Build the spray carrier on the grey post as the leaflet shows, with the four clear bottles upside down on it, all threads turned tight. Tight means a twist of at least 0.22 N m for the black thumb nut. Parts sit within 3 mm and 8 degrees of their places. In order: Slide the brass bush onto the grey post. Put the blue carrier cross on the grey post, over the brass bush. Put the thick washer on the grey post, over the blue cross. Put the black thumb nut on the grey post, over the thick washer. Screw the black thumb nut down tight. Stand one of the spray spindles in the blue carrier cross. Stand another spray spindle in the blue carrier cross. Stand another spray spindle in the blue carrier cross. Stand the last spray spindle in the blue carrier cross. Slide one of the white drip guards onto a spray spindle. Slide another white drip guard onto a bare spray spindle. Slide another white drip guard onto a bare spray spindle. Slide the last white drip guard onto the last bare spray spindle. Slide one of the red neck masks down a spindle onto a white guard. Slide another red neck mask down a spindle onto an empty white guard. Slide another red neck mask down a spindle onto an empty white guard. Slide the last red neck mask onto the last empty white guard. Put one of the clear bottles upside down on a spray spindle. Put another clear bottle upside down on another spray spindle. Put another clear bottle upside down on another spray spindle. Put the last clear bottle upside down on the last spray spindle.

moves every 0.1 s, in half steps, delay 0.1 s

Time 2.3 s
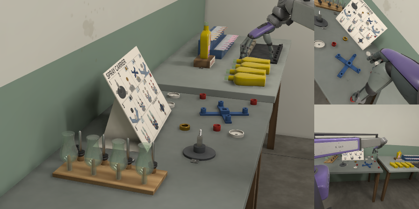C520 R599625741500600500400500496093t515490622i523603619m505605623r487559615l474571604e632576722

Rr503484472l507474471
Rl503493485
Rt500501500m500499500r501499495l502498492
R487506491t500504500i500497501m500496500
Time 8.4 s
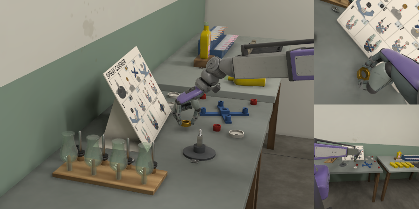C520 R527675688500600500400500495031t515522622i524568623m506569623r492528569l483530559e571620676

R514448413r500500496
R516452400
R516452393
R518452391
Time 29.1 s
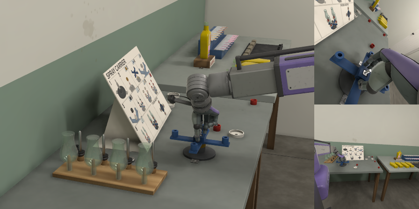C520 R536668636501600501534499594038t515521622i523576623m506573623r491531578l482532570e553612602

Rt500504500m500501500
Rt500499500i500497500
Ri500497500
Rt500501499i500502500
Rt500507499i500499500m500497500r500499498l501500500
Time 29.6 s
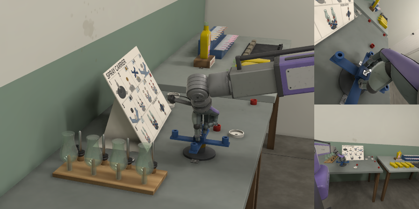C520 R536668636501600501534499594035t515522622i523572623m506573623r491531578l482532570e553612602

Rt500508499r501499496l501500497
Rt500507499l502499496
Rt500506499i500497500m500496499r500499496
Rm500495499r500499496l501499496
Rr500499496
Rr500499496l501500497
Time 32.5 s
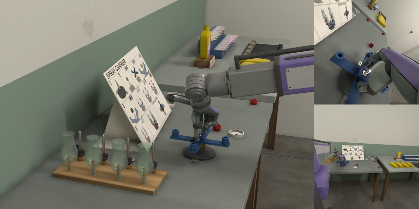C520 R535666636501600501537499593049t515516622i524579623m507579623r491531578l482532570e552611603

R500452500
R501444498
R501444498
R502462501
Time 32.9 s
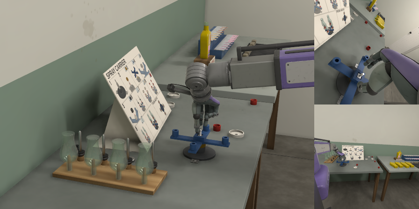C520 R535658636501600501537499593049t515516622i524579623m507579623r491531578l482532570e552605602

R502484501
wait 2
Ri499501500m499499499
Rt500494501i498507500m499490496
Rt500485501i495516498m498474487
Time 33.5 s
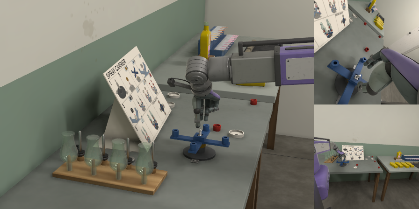C520 R536655636501600501537499593049t515516622i524579623m507579623r491531578l482532570e552601602

Rt500478500i494521496m499467479
Rt500480499i494518496m501468470
Rm501481476
Rm501491485
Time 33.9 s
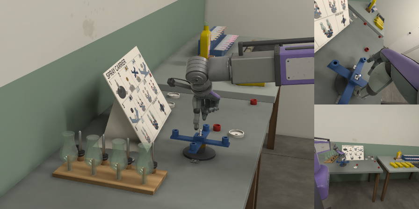C520 R536655636501600501537499593063t515494623i517601619m505542598r491531578l482532570e552601602

Rm500497493
hold
R496496499500494500500t501503500i500497501
R487494498500486500500t500507500i499494502
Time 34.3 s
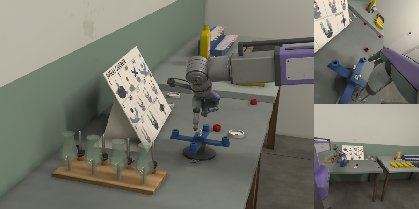C520 R536655636501600501537499593065t515490622i516603619m506537587r491531578l482532570e552601602

R478492493500476500500t500510500i499491503
R470492490500468500500t500511500i499490503
R464492491500464500500t500509497i500490498
R462492492499460502500t500511490i500489492
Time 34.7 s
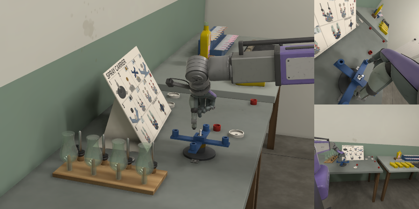C520 R532654635501600501524499597051t515500622i515595621m506537587r491531578l482532570e552600601

R460490490499458502500t500510487i500489486
R459490488500458503500t500508488i501490486
R459490488502458501500t501505493i501497493
R460490490500458500500t501504497i501498497
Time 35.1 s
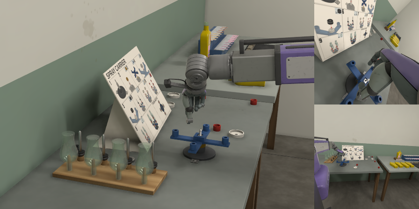C520 R524652633501600501497499600031t515513610i515581610m506537587r491531578l482532570e552599599

R458490489499458502500t500504499i500498500m500499498r500500498l501500500
R458490489499458502500t500502499i500499498m501500500r500500499l500500501
R459490488499458502500i500499499
R460488490499458502500t500503499i500498499m500499498r501499496l501500498
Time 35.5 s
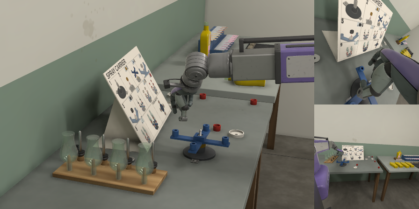C520 R516651630501600501470499595025t516517607i516578607m506536586r491531578l482532569e552598599

R460488490499458502500t501500500i500501500m500500501r501500500l500500501
R460490490499458502500t500503499i500498499m500499499r500499498l501500500
R460490490500458500500t500499500i500501499m500501502r500500501l500500502
R460490490499458502500
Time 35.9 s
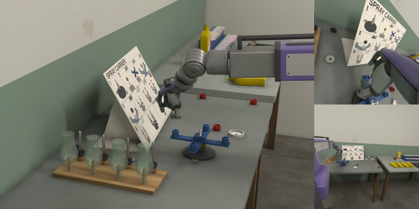C520 R507649628501600500444500583024t516518607i516578606m506536586r492531577l482532569e550596601

R460490490499458502500t500499500
R460490490499460502500
R458490489502458501500
R459490488499458502500
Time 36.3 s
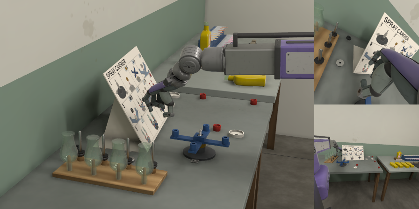C520 R499647626500600500424500565025t516518606i516578605m506536587r492531578l482532570e547595604

R461490489499458502500
R460492490499458502500
R460496490500458500500
R460502490500458500500
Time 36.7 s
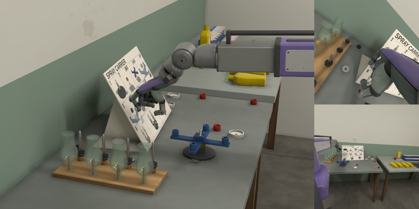C520 R491646624500600501409500541024t516518606i516578605m506537587r492531578l482532570e542594609

R460508490499458502500
R458518489499458502500
R462538492499460502500
R466566492500466500500
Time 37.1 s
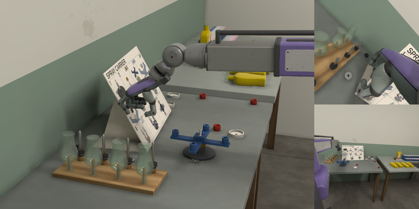C520 R483647621500600500401500514024t516518606i516578605m506537587r492531578l482532570e535595614

R479588495500476500500
R490600497
R498596499
R503582500
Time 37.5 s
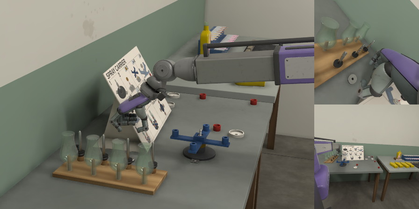C520 R478663620500600501400500497024t516518606i516578605m506537587r492531578l482532570e529608617

R503558500
hold
R503506500
hold
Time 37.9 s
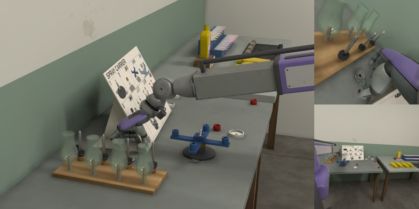C520 R478675620500600500400500497024t516518606i516578605m506537587r492531578l482532570e529619617

hold
R500520503500498500500
R499540504
R499552504
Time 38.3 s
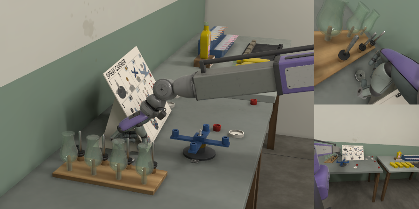C520 R478676620500600500400500496024t516518606i516578605m506537587r492531578l482532570e529620617

R500544503t500501499i500498500
R502530501t501504498i501495500
R502518501t501504498
Rt501504498i501495500
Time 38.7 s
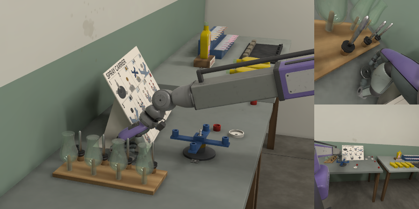C520 R478685621500600500400500496022t516519606i516577605m506537587r492531578l482532570e528628618

Rt500505499i500495500
R503502500t500505500
Ri500496501
Rt500501500i500496500
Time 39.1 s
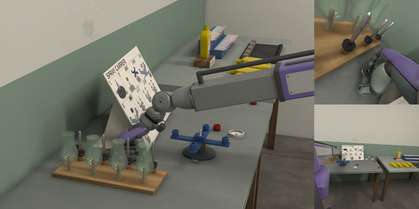C520 R478686621500600500400500496014t517525604i517572605m506537587r492531578l482532570e528629618

Rt500499500i500499500m500500499
Rt501501499i501496499m500498496r500499496l501500497
Rl502499496
Rt501504498i501496499m500498496r500499496
Rt500504499m500498496r500499496l501499496
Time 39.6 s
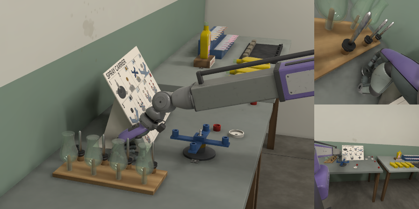C520 R478686621500600500400500496012t517525604i518571604m506535583r492530575l483531566e528629618

Rm500498496r500499496l501499496
Ri500496500m500499496r500499496
Rt500503499m500499496r500499496l501500497
R503496500m500499496r500499496
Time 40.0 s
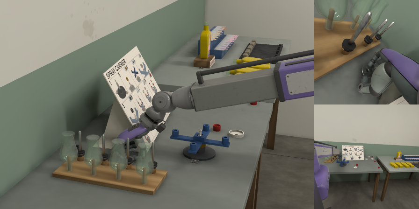C520 R478686621500600500400500496011t517526604i517571604m507533579r492529571l483530562e528629618

R503488500m500499496r500499496l501501498
R503470500
R503450500t501504499i501496499m500500497r500500497l500501499
R503432500
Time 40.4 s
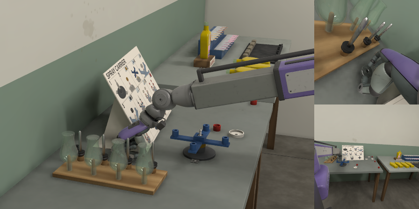C520 R478683621500600500400500496011t517525604i517570605m507532575r492528568l484531560e529627618

R500414500
R506402502
R519392504r500501498
R542402511500496500500
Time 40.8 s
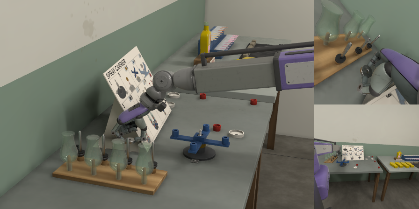C520 R478667621500600501400500496011t518525604i518570605m507532573r492529567l483531559e529614618

R571424518500494500500
R595456525500492500500
R610484529498490499500
R613502528498490499500
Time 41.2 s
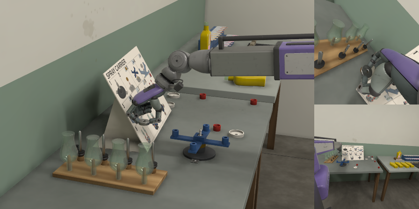C520 R492654624500600501400500492011t518525604i518570605m507532573r492529566l483531559e541601621

R615510530498490499500
R613512528500490500500
R613512528500490500500
R607510526500492500500
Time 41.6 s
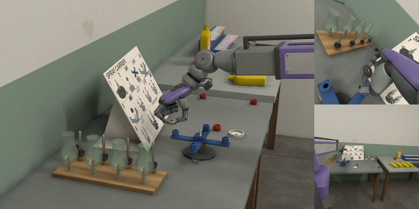C520 R516656631499600500401499484011t518525604i518570605m507532573r492529566l483531559e566602627

R600510526500492497500
R583508521500492497500
R564506517
R545504510500496500500
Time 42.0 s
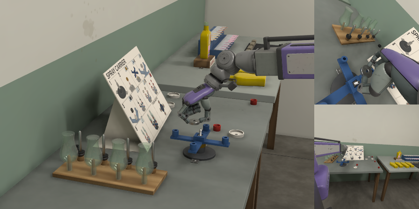C520 R531658635499600500402499480011t518525604i518570605m507532573r492529566l483531559e578603631

R522502507
hold
R500500500
R500500500501500498500
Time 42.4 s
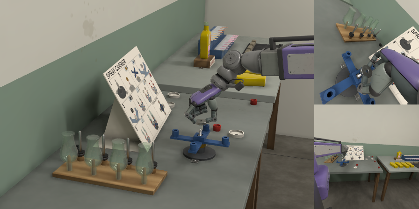C520 R536658636499600500402499479011t518525604i518570605m507532573r492529566l483531559e583604632

hold
hold
R500514500
R502528501
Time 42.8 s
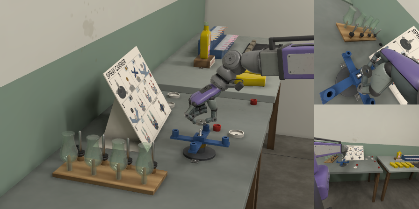C520 R535659636500600500402500479011t518525604i518570605m507532573r492529566l483531559e582604632

R502528501
R502516501
R500508500
R500508500
